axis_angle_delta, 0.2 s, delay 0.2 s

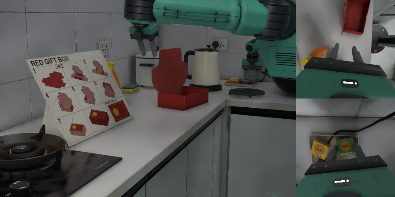R 610 -748 27, 16 -27 -95, -88 -48 -1, 52. L 607 194 246, 2 -38 -93, -100 -8 1, 44. Base. Camera -483 1497 400, 63 -75 -20, -77 -64 0

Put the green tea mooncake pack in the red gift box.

right position: 0.0 0.2 1.8; rotation: 0.43 0.89 0.12 0.1; gripper: 4.8
left position: 0.0 0.0 0.0; gripper: 4.4
base: 0.0 0.0 0.0
